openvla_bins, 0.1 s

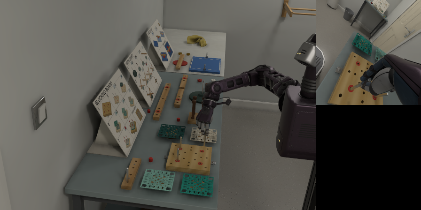R 215 124 1721, -3 89 45, -44 39 -81, 0, tips 13 32 104, 21 42 106, 6 46 105, -9 34 51, -18 33 46. Base. Camera 991, 3 -90 -44

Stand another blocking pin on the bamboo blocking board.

128 128 128 128 128 127 0 128 128 128 128 128 128 128 128 128 128 128 128 128 128 128 128 128 128
